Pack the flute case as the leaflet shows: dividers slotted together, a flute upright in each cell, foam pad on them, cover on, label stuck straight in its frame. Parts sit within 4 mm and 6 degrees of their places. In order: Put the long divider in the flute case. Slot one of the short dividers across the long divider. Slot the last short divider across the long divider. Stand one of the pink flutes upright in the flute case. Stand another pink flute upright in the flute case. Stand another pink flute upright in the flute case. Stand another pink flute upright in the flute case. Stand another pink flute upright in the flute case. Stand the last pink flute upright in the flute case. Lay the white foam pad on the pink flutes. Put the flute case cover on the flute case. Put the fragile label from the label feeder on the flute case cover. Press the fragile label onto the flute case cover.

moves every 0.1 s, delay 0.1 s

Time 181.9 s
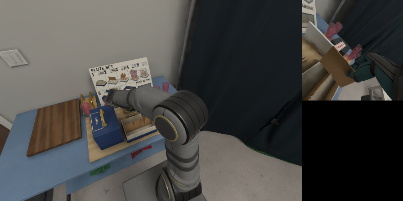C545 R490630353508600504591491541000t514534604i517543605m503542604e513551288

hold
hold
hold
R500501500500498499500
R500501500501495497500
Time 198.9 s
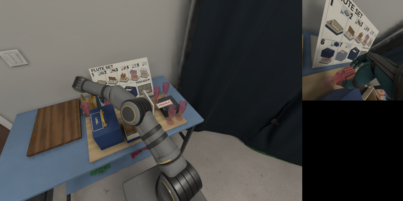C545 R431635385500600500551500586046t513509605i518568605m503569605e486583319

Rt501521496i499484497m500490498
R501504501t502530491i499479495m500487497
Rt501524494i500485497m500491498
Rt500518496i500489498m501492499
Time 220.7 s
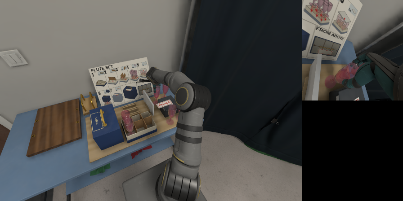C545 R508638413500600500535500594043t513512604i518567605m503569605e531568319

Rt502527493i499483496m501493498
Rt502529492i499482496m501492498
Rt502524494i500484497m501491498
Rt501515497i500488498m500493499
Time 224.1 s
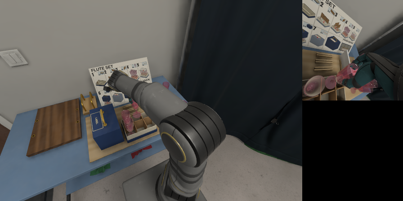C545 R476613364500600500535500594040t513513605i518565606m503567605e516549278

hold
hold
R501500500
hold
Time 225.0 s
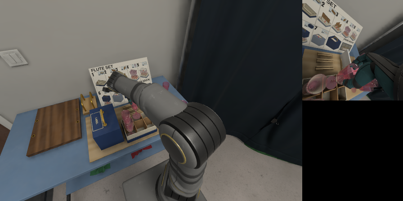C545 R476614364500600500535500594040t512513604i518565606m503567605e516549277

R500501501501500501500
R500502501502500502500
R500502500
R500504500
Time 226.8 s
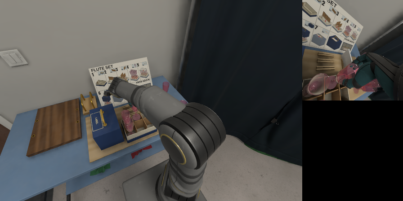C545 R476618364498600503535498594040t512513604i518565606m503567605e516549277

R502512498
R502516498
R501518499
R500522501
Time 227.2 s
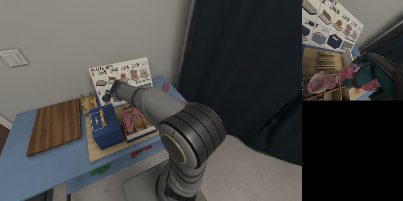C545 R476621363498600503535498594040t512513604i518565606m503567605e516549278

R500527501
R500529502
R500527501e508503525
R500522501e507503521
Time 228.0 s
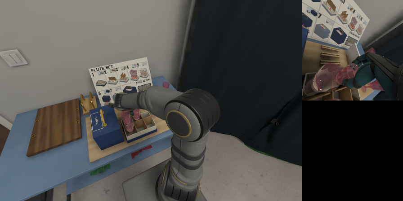C545 R476636363498600503535498594040t512513604i518565606m503567605e519551290

R501502501
hold
hold
hold
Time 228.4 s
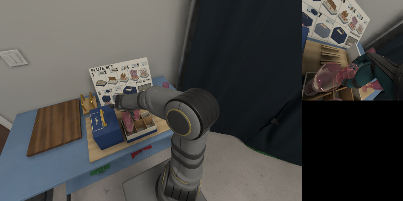C545 R476637363498600503535498594040t512513604i518565606m503567605e520551290

Rt501506499i500496499m500498499
Rt500501500i500499500m500499500
Rt500499500i500501500m500501500
Rt500499500i500502500m500502500
R501499500t500498500i500502500m500503500
R502498500t500498500i500503500m500503500
R502488500t500492500i500509500m500508500
R502477500t500487500i500513500m500513500
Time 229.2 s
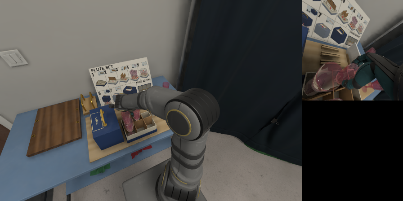C545 R477637363498600503535498594046t512510604i518568606m503570605e520551290

R504467501t500485500i500515500m501514500
R508465501m501509500
R518472502
R528482504499499500500
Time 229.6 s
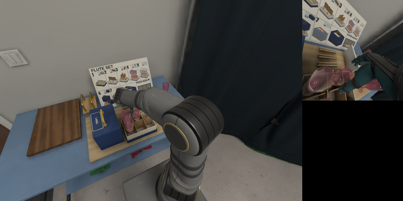C545 R478628363498600503535498594076t512495605i518584606m503584605e517549281

R542493506499498499500
R554501507499497499500
R563506508499497499500
R567508508499497499500
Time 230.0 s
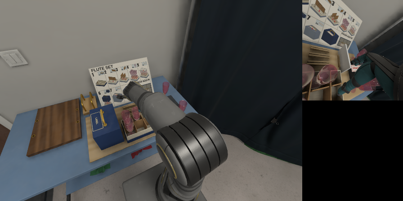C545 R491624365499600502533499594078t512494604i518585606m504584605e514549271

R568509509499497499500
R567509509499497499500
R562508508
R554507506500498499500
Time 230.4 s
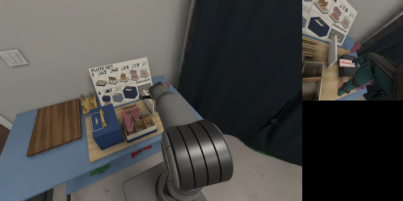C545 R513627367499600501530500595078t512494604i518585606m504584605e516549270

R540505505500498499500
R528504503
R515502502
hold
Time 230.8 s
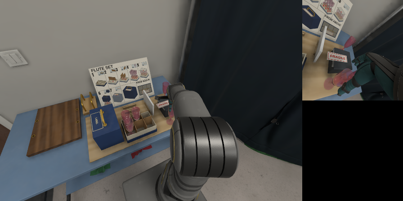C545 R529629369500600500527500596078t512494604i518585606m504584605e519549272

hold
R500500501
hold
hold
R500506501t501505500i500497500m500495500
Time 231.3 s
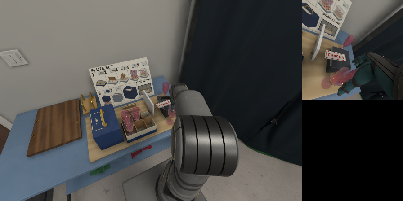C545 R531629369500600500527500596078t512494604i518585606m504584605e519549273

R500513500t501511500i500492500m500489500
R500519500t500511500i500491500m500488500
R500521500t500510499i500491499m500488500
R500518501t500509500i500491500m500495500
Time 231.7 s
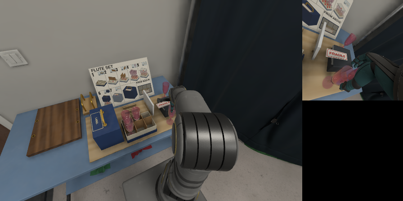C545 R531634369500600500527500596059t513504605i518576606m504574605e519549274

R499514501t500505500i500491500m500495500
R499507501t500505500i500496500m500496500
Rt500499500i500501500m500499500
R500501500t500511499i500495499m500496499
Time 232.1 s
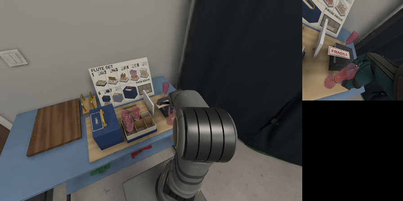C545 R530638369500600500527500596045t513511605i518568606m504568605e520549277

Rt501524495i499485497m500492498
Rt503535490i499477495m500488497
Rt502527493i499483497m500490498
Rt502520496i500486498
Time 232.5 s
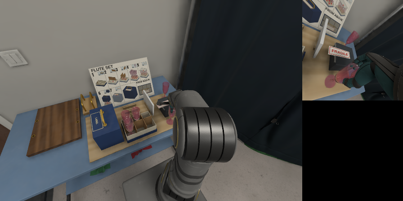C545 R530638369500600500527500596038t513515604i518565605m503567605e520549277

Rt501512498i500492499m500494499
Rt500506499i500496500m500496500
Rt500504500i500497500m500497500
Rt500504500i500498500
Rt500504500
Ri500499500m501498500
Rt500504500
Rt500503500
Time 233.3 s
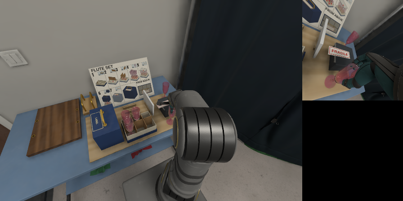C545 R530638369500600500527500596042t513512605i518566605m503567605e520549277

R501498501t500505499
R501490501t501509498i499496499m500496499
R500478500t501514498i499493499m500494499
R496463499i499492499
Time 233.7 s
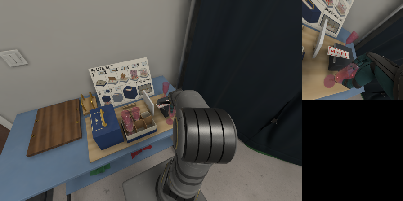C545 R531637369500600500527500596041t513513604i518566605m504567606e520549277

R490453497
R482452493499501500500
R474457489t501513498
R463466485500502500500e485505472
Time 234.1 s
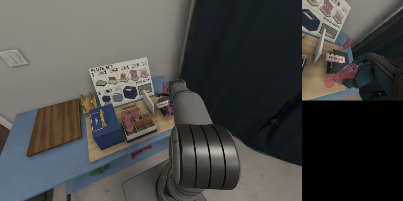C545 R527621367500600500528500596040t513513605i518565605m504566606e517549269

R454476481500502500500e484507473
R446486478500503500500
R442495476499503500500
R440499475499503500500
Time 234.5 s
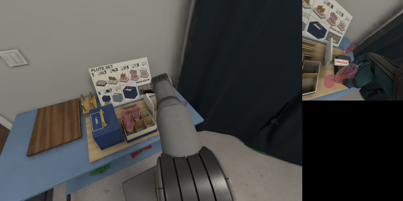C545 R511613361500600500531499595040t513513605i518565605m504566606e512551259

R441501476499503500500
R447501478500503500500
R455501482
R467501486500502501500
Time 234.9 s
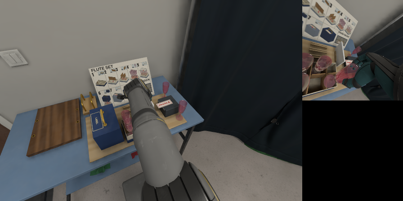C545 R491613352501600500534499594040t513513605i518565605m504566606e509553254

R477501491
R488500496
R495500499
hold
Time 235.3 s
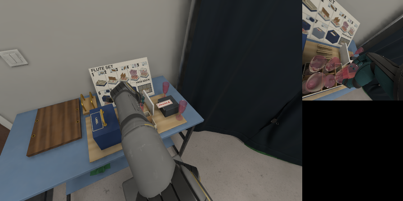C545 R483614349500600501536499593040t513513605i518565605m504566606e507554252

hold
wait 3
R500501501500500499500
R499502500500500497500
R499503500501500497500
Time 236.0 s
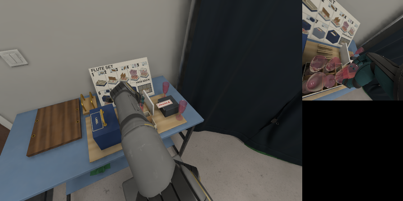C545 R483614349501600500536499593040t513513605i518565605m504566606e507554252

R499503500501500497500
R501505501
R501508501
R500509501
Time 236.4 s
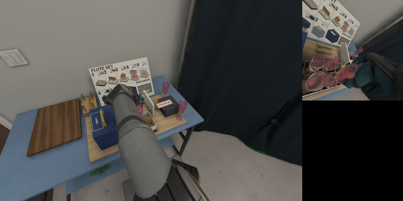C545 R483615349504600501536497593040t513513605i518565605m504566606e506554252

R500509502
hold
hold
hold
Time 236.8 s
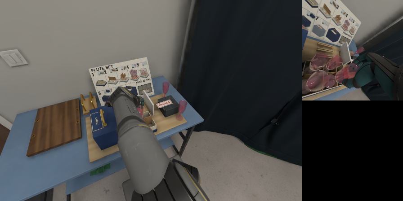C545 R483618349504600501535497593040t513513605i518565605m504566606e506554253

R500500501
hold
R500501501
R500506502
R499511504
R499516504
R500518502
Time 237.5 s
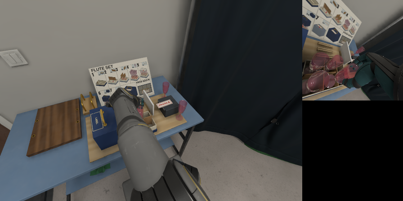C545 R483620349504600501535497593040t513513605i518565605m504566606e505554254

R501522500
R501526499e493501505
R501528500e491501507
R501527500e491501508
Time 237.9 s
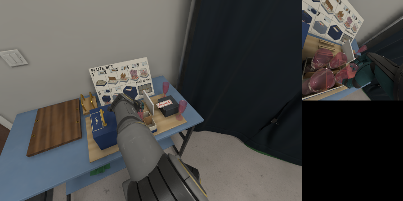C545 R482627349504600501536497593040t513513605i518565605m504566606e504554256

R500522501e493500507
R501516501e495500506
R500510501e497500504
R500506501e498500502
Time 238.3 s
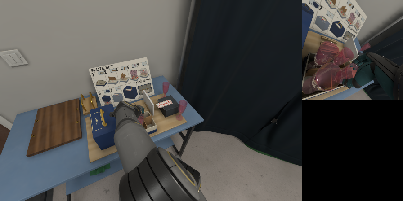C545 R483635349504600501536497593040t513513605i518565605m504566606e501554259

R500504501e498500501
Re499500501
R501501501
hold
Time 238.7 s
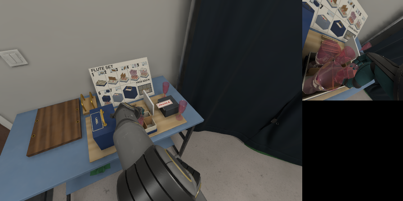C545 R482637349504600501536497593040t513513604i518565605m504566606e501554260

Rt500513498i500493499m500494498
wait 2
Rt500506500i500497500m500497500
Rt501500500i499500500m500500501
Rt500499500i500501500m500501500
R501500500t500499500i500502500m500502500
Rt500498500i500502500m500502500
R502498500t500497500i500503500m500503500
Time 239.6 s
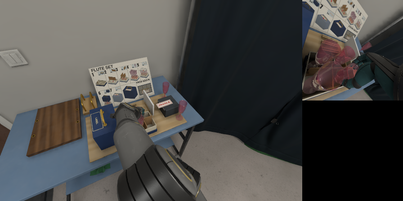C545 R483637349504600501536497593044t513511605i518567605m503568605e501554260

R502489500t500491500i500508500m500508500
R502477501t500487500i500513500m500513500
R503466504t500485500i500514500m500514500
R504462508i500510500
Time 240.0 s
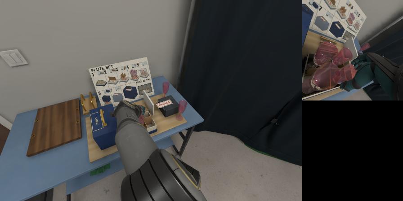C545 R483633349504600501535497593063t513502605i518577606m503578606e502554258

R508467515
R513476524
R520488536499500501500
R526497546
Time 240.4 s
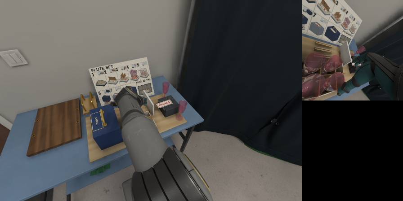C545 R486622355504600501535498594078t513494605i518585606m503585606e505553258

R530504554
R532507558
R533506560
R533505561501500502500
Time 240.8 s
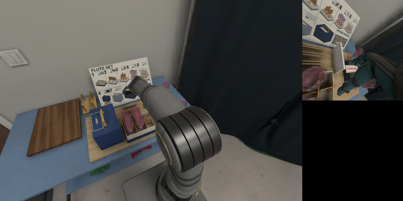C545 R496623372503600499535499593078t513494605i518585606m503585606e514549276

R533506561
R533508561
R532509560
R533509560
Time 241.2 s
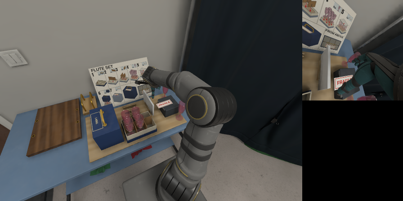C545 R508625393501600500536500593078t513494605i518585606m503585606e533555298

R532508560501499501500
R532508559e514538542
R529507554e509538538
R525506546e504535533
